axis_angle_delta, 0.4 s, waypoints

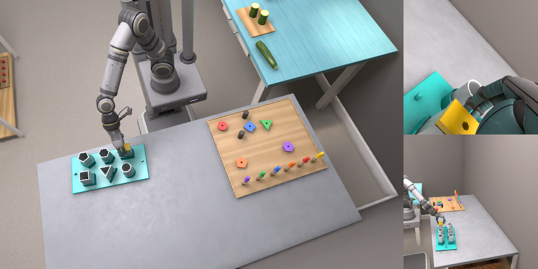R 363 -266 930, 2 0 -100, 99 -11 2, 27, tips 14 17 104, 20 57 105, 5 57 105. Base. Camera 843 -128 1988, -38 17 -91, 33 94 4

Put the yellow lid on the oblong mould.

position: -0.1 0.1 -1.5; rotation: 0.21 -0.97 0.10 0.1; gripper: 1.3; thumb: 0.3 3.7 -1.5; index: -0.2 -2.0 -0.7; middle: -0.1 -1.9 -0.8
base: 0.0 0.0 0.0
